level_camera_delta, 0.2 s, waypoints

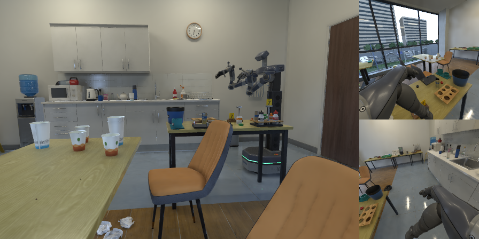R 539 -214 2738, -27 73 -62, -93 -3 37, 96, tips 15 -12 123, 21 106 124, 4 106 125, -13 107 122, -28 104 102. L 652 -142 2321, -66 73 -17, 19 38 91, 96, tips 15 12 123, 21 -106 124, 4 -106 125, -12 -107 122, -28 -104 102. Base. Camera 1022, 0 13 99, 100 1 0

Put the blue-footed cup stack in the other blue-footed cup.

R500500500 L500500500i500500500m500500500r500500500l500500500 B520495505
